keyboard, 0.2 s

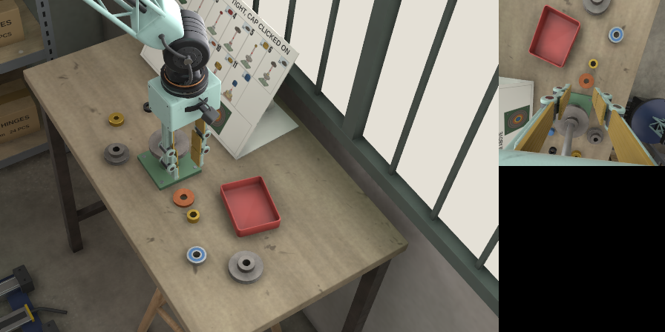R -45 1265 1019, 1 100 -1, -80 0 -60, 50. Camera 1379, 6 78 62, 100 -7 0

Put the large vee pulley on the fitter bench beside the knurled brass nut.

> a18 r11 w38
